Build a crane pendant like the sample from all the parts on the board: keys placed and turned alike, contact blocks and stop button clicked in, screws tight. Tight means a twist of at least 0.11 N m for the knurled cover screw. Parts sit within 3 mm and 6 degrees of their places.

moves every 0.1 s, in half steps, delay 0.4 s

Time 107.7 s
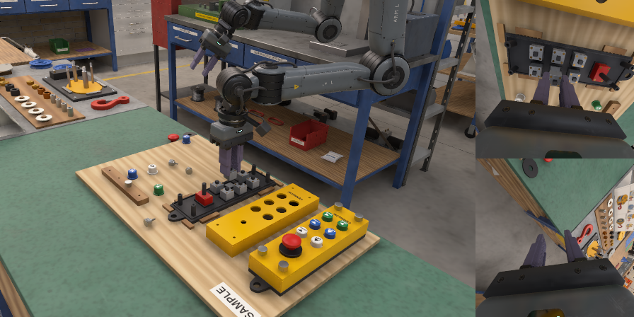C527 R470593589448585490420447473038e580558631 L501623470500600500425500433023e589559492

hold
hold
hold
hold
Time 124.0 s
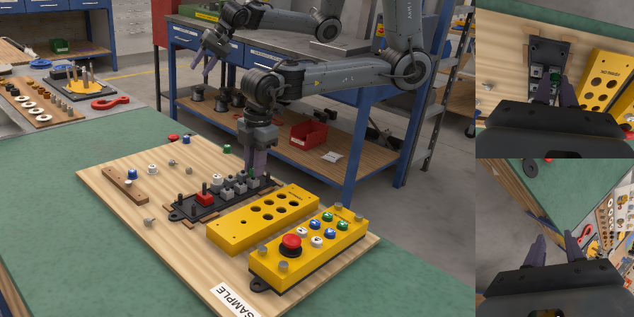C527 R470594589448585490420447473038e580558631 L515620470500600500567500425020e601556493

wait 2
L502500501
L501502503
L501504503
L500508500
L501512498
L500510500
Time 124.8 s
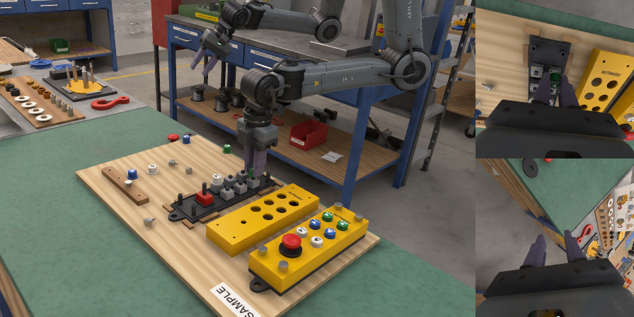C527 R470593589448585490420447473038e580558631 L515620471500600500567500425020e601556493

L500508500
L500504500
hold
hold
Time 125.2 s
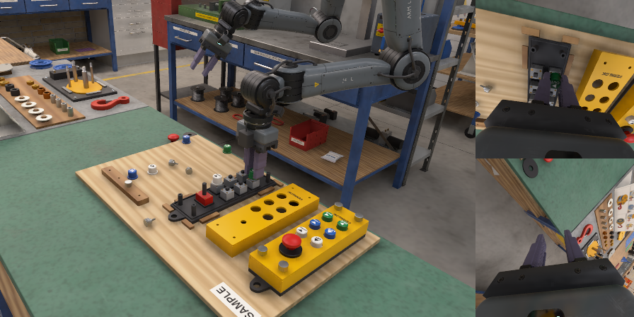C527 R470593589448585490420447473038e580558631 L515622471500600500567500425020e601556494

L500500500500500500510
L500500500500500500508
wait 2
L500490500500500500507
L500470500
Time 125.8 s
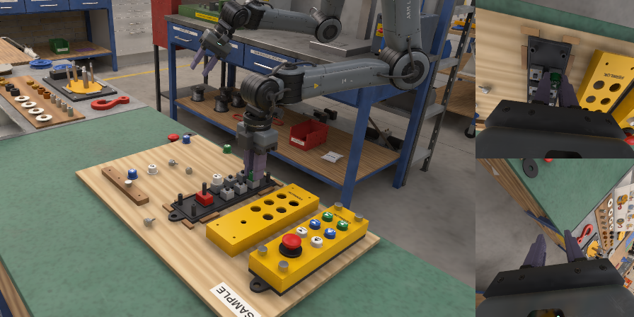C527 R470594589448585490420447473038e580558631 L515623471500600500567500425020e601556494

L493464519500502500500
L484474551500506500500
L474486580500508500500
L467494595502510501500
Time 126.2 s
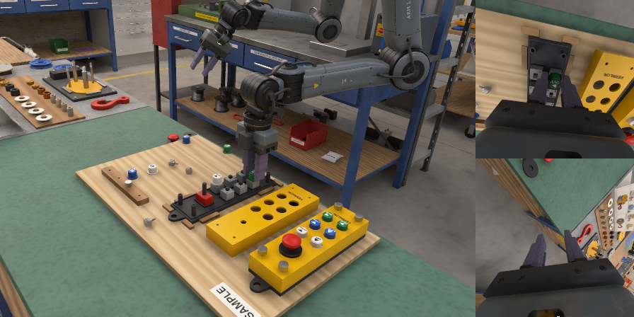C527 R470593590448585490420447473038e580558631 L515622471500600500567500425028e601556494

L464500600502512501500
L466500601500512500500
L466500601500512500500
L466500601503512499500
